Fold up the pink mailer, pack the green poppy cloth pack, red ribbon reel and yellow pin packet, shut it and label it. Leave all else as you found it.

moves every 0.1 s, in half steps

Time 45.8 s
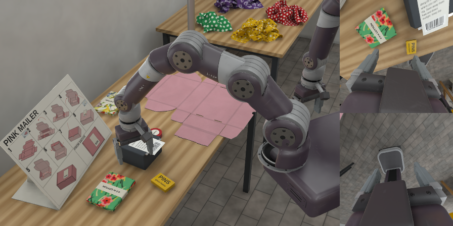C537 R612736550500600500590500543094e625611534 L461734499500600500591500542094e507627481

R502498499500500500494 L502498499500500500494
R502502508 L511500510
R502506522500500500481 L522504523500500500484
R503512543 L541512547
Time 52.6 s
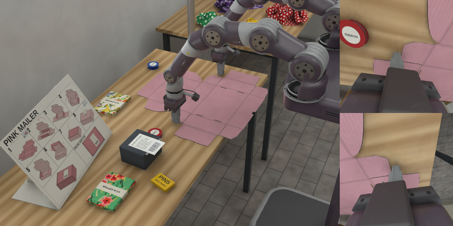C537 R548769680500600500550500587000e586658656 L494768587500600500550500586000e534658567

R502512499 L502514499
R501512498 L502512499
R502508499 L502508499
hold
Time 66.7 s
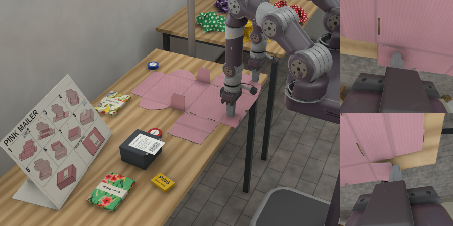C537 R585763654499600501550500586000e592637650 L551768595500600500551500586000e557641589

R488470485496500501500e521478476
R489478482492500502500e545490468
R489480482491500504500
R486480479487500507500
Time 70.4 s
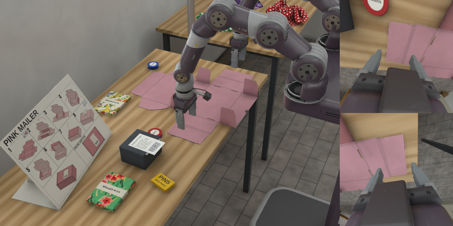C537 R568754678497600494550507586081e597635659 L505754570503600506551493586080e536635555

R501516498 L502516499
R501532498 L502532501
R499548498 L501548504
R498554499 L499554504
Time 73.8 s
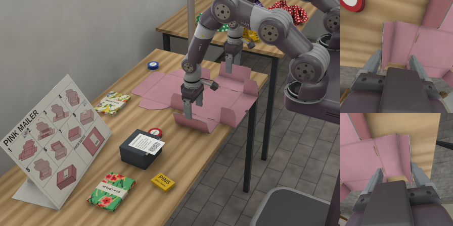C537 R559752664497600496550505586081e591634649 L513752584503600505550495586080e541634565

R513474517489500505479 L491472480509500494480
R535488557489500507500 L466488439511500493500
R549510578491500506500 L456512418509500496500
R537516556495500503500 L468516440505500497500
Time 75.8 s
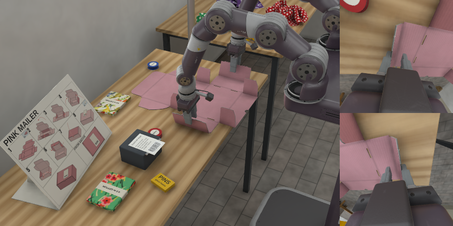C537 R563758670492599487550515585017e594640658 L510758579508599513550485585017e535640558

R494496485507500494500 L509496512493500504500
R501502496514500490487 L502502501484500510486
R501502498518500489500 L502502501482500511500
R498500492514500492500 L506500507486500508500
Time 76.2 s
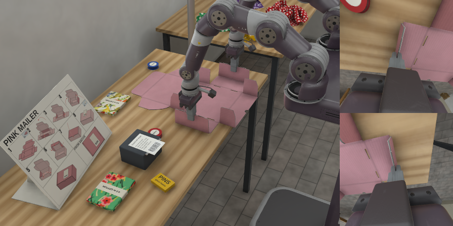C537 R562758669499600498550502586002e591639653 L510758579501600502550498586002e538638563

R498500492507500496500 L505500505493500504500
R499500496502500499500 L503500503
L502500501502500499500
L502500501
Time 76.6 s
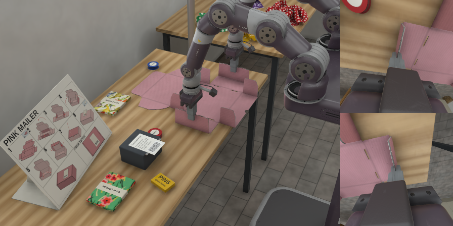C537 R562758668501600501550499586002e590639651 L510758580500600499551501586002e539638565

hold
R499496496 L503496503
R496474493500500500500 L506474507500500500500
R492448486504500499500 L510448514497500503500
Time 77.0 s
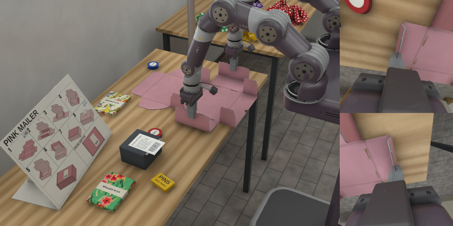C537 R561755668502600503550496586002e590637650 L510755580498600497550503586002e540637566

R486432471504500499500 L520432528497500503500
R478430456503500497500 L529430540497500503500
R468438440503500497500 L535438557497500503500
R459452428503500497500 L541452570495500503500
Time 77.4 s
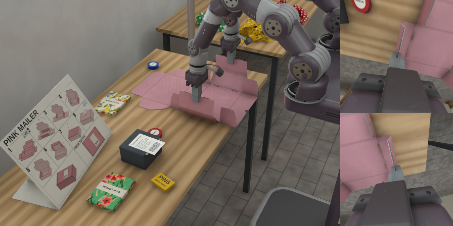C537 R556741659505599509550489586002e591627640 L516741589495599491550510586002e549627570

R453474421505500497500 L545472579495500503500
R453492423503500497500 L545490577497500503500
R470502446502500499500 L530502554
R488504476498500501518 L512504524502502499522
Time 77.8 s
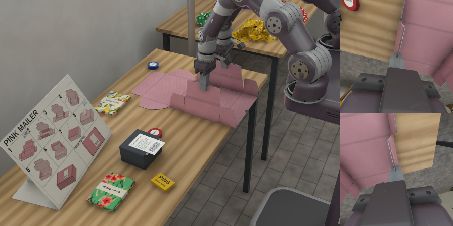C537 R549739646508599514550484585007e587627628 L524739602493599487550515585007e557626579

R500500500497500503500 L500498500504500499500
R507490511495500503515 L494486485505500497517
R512472515491500506500 L492458477511502493500
R517456516489496507514 L492438477516510492514
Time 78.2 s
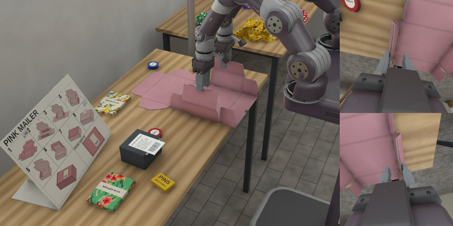C537 R550735648505599509550490586048e589624630 L522734600496600493552508585052e557623575

R526450512487476507500 L503452497512542491500
R534458504489454505513 L517480518506578492513
R540478496492434502500 L529502534503598495500
R545496488494420500513 L538512536505602495511
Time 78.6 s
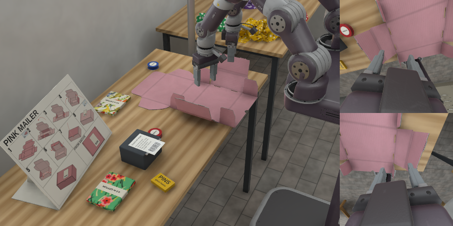C537 R556729649500600503522497597062e597616633 L525730603499600499585502552066e559619573

R545504482496414499500 L562528532509596494500
R546506478498412499510 L588544527513592493509
R549516473498414499500e507494496 L607554522516584492500e514514531
R548526469498414501507 L614558518520576489507
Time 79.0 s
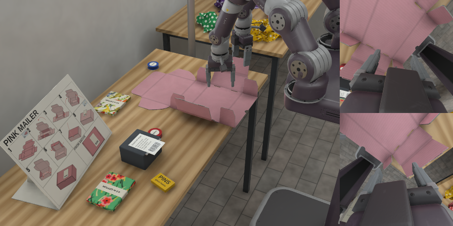C537 R567731644500600500454500589092e600613632 L544740609507600507598495481093e562621578

R547538465500414500500 L613562522518566489500
R546548463500418500500 L606566528516556490500
R534554471500440500500 L587564540511534493500
R520556482500464500500 L565558545505514497500
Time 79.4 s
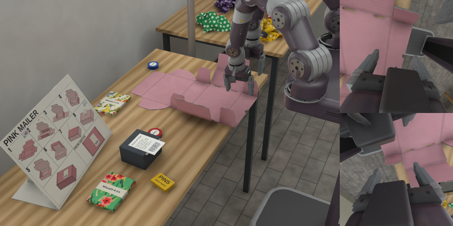C537 R575742638500600500416500554092e597617631 L564754616515598512586493449093e567630587

R510546491500482500500 L545542538
R505528497 L525524525502500499500
R501510498 L511510512
L506502500
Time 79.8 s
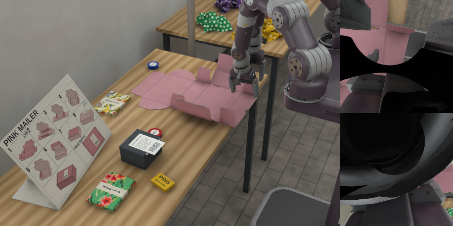C537 R576748637500600500414500550092e593623632 L569759621516598512585493448093e571636592

hold
hold
R500520500 L500512500
R498544501 L500526500
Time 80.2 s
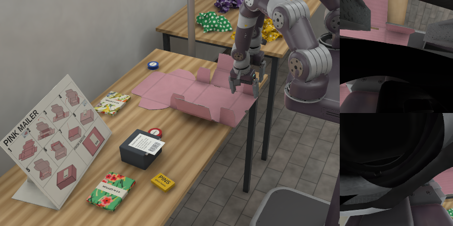C537 R576751637500600500414500550092e593624632 L569760621516598513585493448093e571637592

R496560501 L499534498
R494558502 L499532498
R498536501 L501526498
R500512500 L502516499
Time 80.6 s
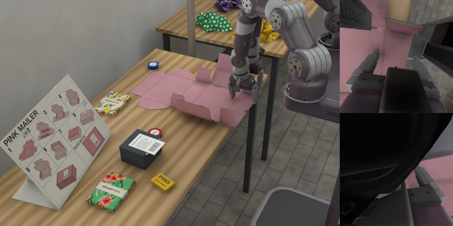C537 R575761638500600500414500550092e587634634 L569767621516598513585493449093e570644594

L501512498
L501512498
L503512497
L505512497
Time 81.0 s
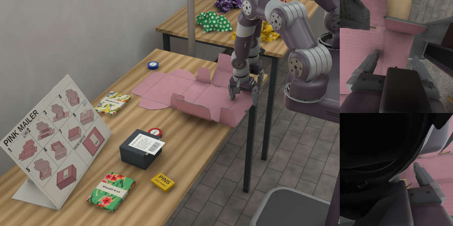C537 R575761638500600500414500550092e587634634 L569769621515598513586494449093e570646594

L507516494
L509520494
R493496504 L509520494
R484490510 L509520494
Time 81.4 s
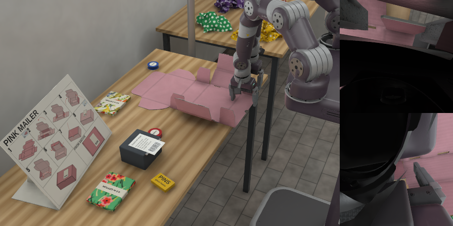C537 R574760638500600500414500550093e587634634 L569769621512598514586497449093e571646594

R480482511
R476474512
R469472516
R464474520
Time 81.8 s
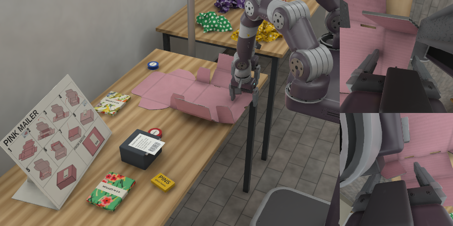C537 R570755640501600499414501550094e588631634 L569769621511598515586498449093e572647594

R460478523
R455482524
R453488525
R452494523
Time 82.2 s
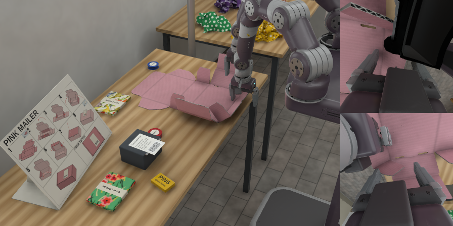C537 R562751644502600499414502551093e588630635 L569769621511598515586498449093e572647594

R454500522
R456506522
R460512523
R462516522
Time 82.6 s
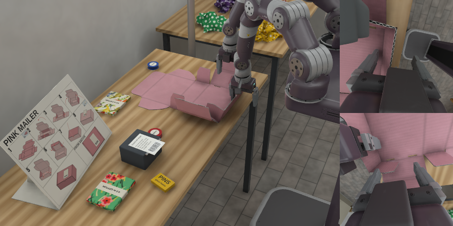C537 R554751648501600499414501550092e586633637 L569769621511598515586498449093e572647594

R468518519
R473520515 L509516494
R484516510 L505500495
L496484501
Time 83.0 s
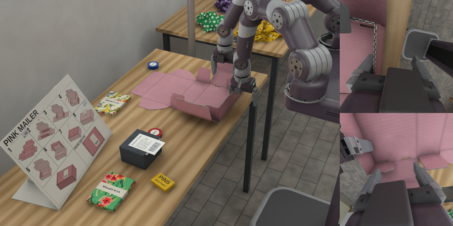C537 R549754651501600499414502550093e584637638 L569769621513598514586496449093e571646594

L471478516
L444484531
L428496539
L428506539
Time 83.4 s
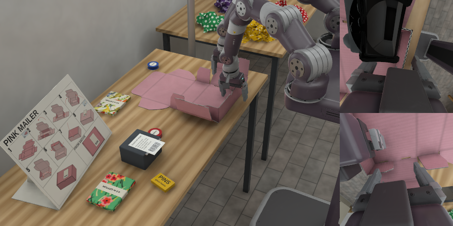C537 R549754651501600499414501551093e584637638 L557767628516598513585493448093e565647595

L451510527
R500502500 L480514511
R499484502 L499518502
R489464507 L504520499
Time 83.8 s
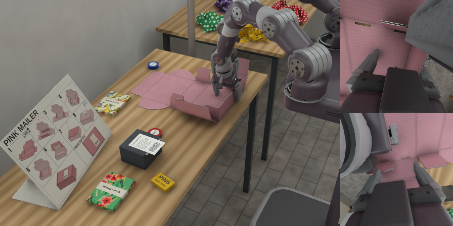C537 R549751651500600500414501551092e585636638 L552769630515598513586494449093e561651595

R456468530 L506522498
R419484554
R410496558
R420498552
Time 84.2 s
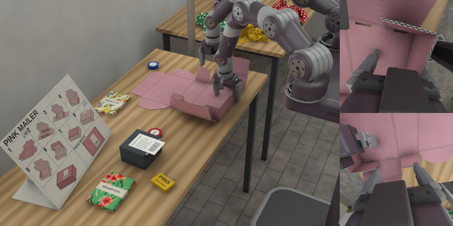C537 R536748659500600500414500551092e582642641 L552769630513598514586496449093e562651595

R447500534
R470500520
R486500510
hold
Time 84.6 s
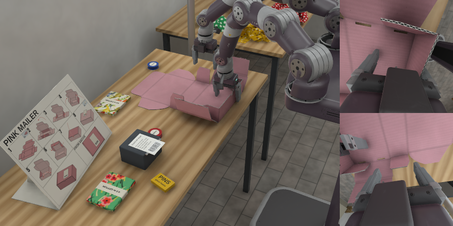C537 R528748665500600500414500551092e580649643 L552769630512598514586497449093e562651595

hold
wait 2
R498500501
R496502501
hold
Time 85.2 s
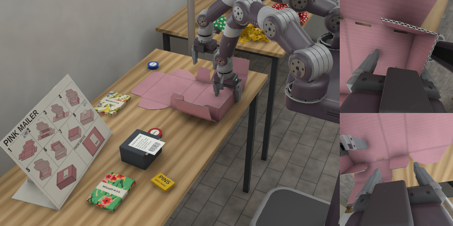C537 R528748665500600500414500551092e580649643 L552769630512598514586497449093e562651595

hold
R499500502
hold
R499502502
R498514501
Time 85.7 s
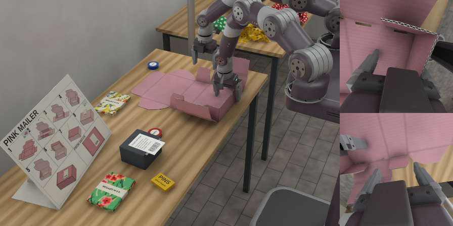C537 R528748665500600500414500551092e580650643 L552769630512598514586497449093e562651595

R501530502
R501546502
R501554502
R500546500
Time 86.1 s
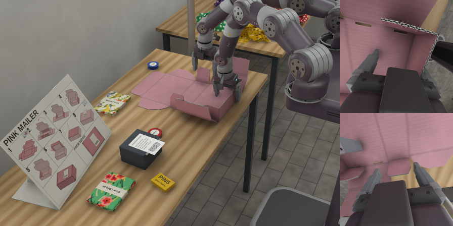C537 R528758665500600500414500551092e579657644 L552769630512598514586497449093e562651595

R504530499
R511510495
R516496492
R520482489
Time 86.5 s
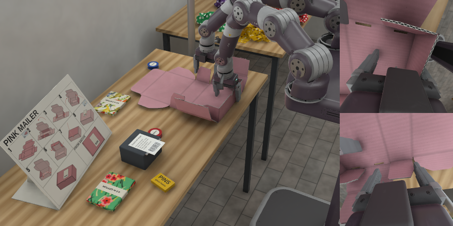C537 R530759664499600501414499551093e579657644 L552769630512598514586497449093e562651595

R523478486
R528476482
R534478479
R541482475
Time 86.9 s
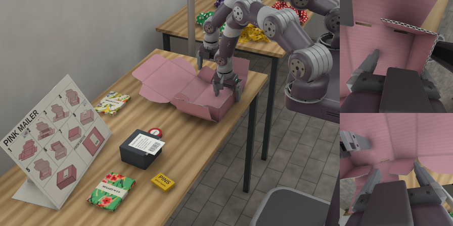C537 R534753661497600501414497551094e581648642 L552769630512598514586497449092e562651595

R542486473497500495493
R542492473
R541498473497500495492
R539504475
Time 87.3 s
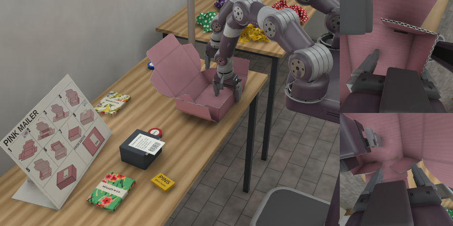C537 R541750656497600501414497551081e584640640 L552769630512598514586497449093e562651595

R537510476497498495493
R535516476
R532520479
R530522482
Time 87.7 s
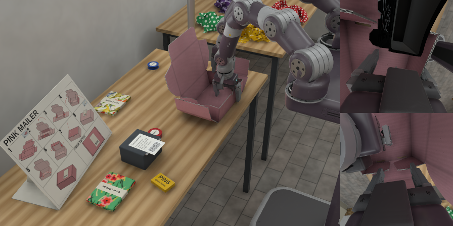C537 R547751653497600501413497550074e585636639 L552769630512598515586497449093e562651595

R527524485 L506514498
R516522492 L506496498
R509520496 L504472501
L502432501
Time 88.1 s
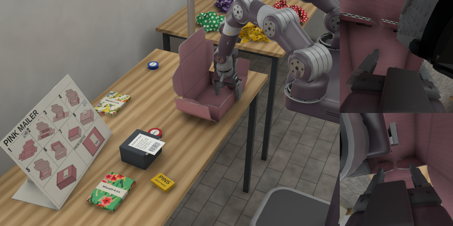C537 R550753651498600501413498550072e586636638 L552766631515598513586494449093e562649595

L498400501499500496495
L491388488498492499500
R508520498499500496500 L475390475496482501481
R508520498 L449420447493464506500
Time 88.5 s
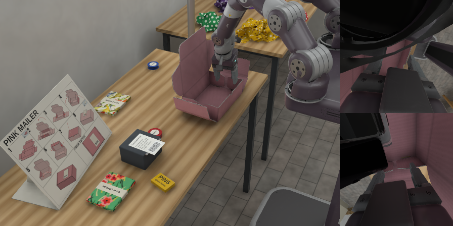C537 R550753651499600501413498550072e585636638 L548744627513598514590494457069e564632588

L427450424490446509481
L415466410488438509500
L412468409488436511482
L412468407488434511500
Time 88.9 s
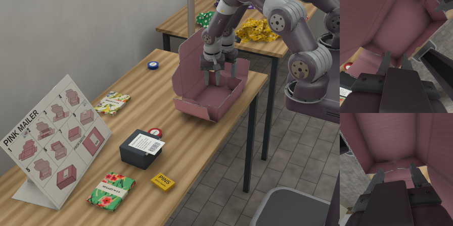C537 R550753651499600501413498550072e585636638 L530736609501600509600499501032e559622577

L417470410490434511488
L430478421495430503500
L446488435503426497489
L456496443509424494500
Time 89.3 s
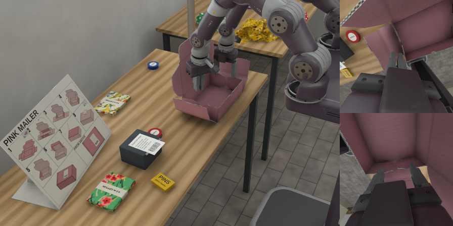C537 R550753651499600501413498550072e585636638 L516733593496600508586499550008e553619567

L461498446513426493492
L458500443516430490500
L453506440517440487500
L449522439525464485500
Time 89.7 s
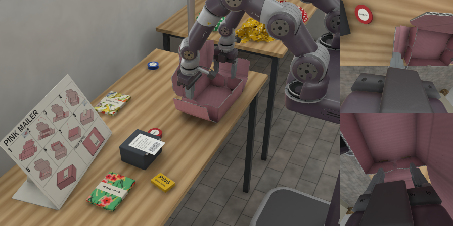C537 R550753651499600501413498550072e585636638 L507734580499598519553485583000e547620556

L452540448533490485500
L473558482534502487500
L494566518527504491500
L506552530517504495500
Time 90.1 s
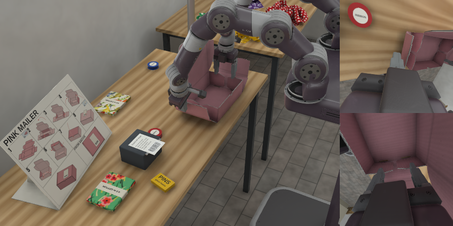C537 R550753651499600501413498550072e585636638 L502746578508592540551462577000e535633547

L507528521510504499500
L505512511504502501500
hold
hold
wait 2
